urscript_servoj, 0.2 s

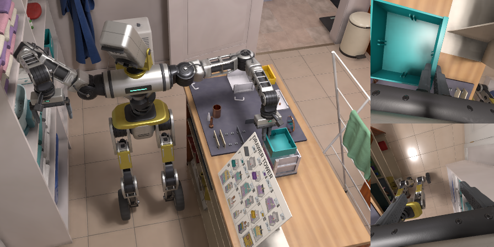R joints 2 136 25 93 -40 105 -159, 322 -336 458, 0 0 -100, 0 -100 0, 110. L joints 69 99 -67 99 94 -81 2, 354 537 178, 20 0 -98, 2 -100 1, 8. Torso joints 459. Base. Camera 1463 -46 1547, -67 13 -73, 19 98 -1
servoj([0.0272, 2.3819, 0.4293, 1.6314, -0.6919, 1.8405, -2.7790]) # right
rq_move(0) # right
servoj([1.2065, 1.7302, -1.1644, 1.7238, 1.6341, -1.4101, 0.0303]) # left
rq_move(237) # left
set_torso([0.459])
set_base([0.000, 0.000, 0.0000])

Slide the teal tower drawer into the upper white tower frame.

servoj([0.0279, 2.3810, 0.4288, 1.6320, -0.6922, 1.8406, -2.7790]) # right
servoj([1.1966, 1.7354, -1.1789, 1.7289, 1.6325, -1.3836, 0.0282]) # left
rq_move(255) # left
